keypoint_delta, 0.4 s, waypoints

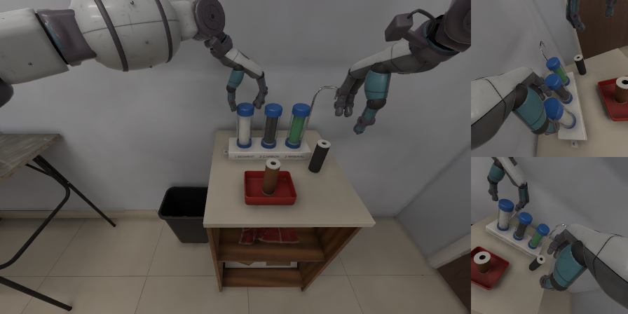R 277 208 391, -1 100 0, 0 0 100, 59, tips 21 18 153, 30 97 154, 6 97 155. L 35 255 568, -1 100 -1, -93 -2 -35, 65, tips 21 -15 153, 30 -101 155, 5 -100 155. Base. Camera 463, 0 65 76, 100 0 0

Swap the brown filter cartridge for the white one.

R499500501502500495501501504t500500500i500500500m500500500 L498499499531502459475500546t500501500i500500500m500499500 B500500500
